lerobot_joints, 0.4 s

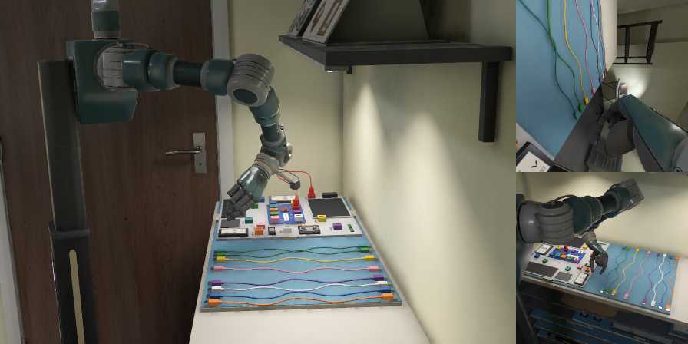R joints 87 44 -131 97 106 -100 141, 301 -261 107, -70 23 -68, -31 -95 -1, 12, tips 15 28 124, 15 67 126, 6 43 74, -10 41 66, -21 39 60. Torso joints 856. Camera -209 -1780 593, 35 91 -23, 93 -37 -3
{"j1.pos": 87.0, "j2.pos": 43.9, "j3.pos": -130.7, "j4.pos": 97.4, "j5.pos": 105.6, "j6.pos": -99.7, "j7.pos": 141.3, "grip.pos": 13, "thumb_x.pos": 15.3, "thumb_y.pos": 27.6, "thumb_z.pos": 124.1, "index_x.pos": 15.1, "index_y.pos": 67.0, "index_z.pos": 125.8, "middle_x.pos": 6.2, "middle_y.pos": 43.2, "middle_z.pos": 73.8, "ring_x.pos": -9.5, "ring_y.pos": 40.6, "ring_z.pos": 66.0, "little_x.pos": -21.5, "little_y.pos": 38.9, "little_z.pos": 59.7, "t1.pos": 855.6}

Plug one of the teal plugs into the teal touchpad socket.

{"j1.pos": 79.6, "j2.pos": 47.5, "j3.pos": -130.0, "j4.pos": 95.6, "j5.pos": 100.5, "j6.pos": -96.3, "j7.pos": 139.5, "grip.pos": 14, "thumb_x.pos": 15.6, "thumb_y.pos": 27.9, "thumb_z.pos": 124.1, "index_x.pos": 14.9, "index_y.pos": 67.0, "index_z.pos": 125.6, "middle_x.pos": 6.3, "middle_y.pos": 43.4, "middle_z.pos": 73.7, "ring_x.pos": -9.5, "ring_y.pos": 40.6, "ring_z.pos": 65.8, "little_x.pos": -21.4, "little_y.pos": 39.2, "little_z.pos": 59.1, "t1.pos": 856.6}
